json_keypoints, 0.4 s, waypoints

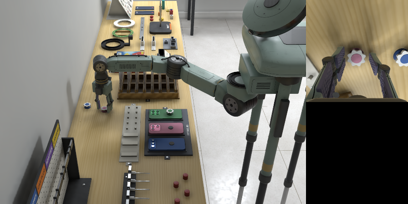R 846 -238 25, 0 0 -100, 94 -34 0, 51. Base. Camera 591 1365 1120, 0 -83 -55, -100 0 -1
{"arm": {"points": [845.8, -237.9, 144.7, 812.9, -226.1, 24.6, 879.2, -250.3, 24.8]}, "base": [0.0, 0.0, 0.000]}

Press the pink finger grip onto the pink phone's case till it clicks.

{"arm": {"points": [845.6, -237.9, 143.7, 822.2, -229.6, 23.6, 869.7, -246.9, 23.8]}, "base": [0.0, -0.2, 0.000]}
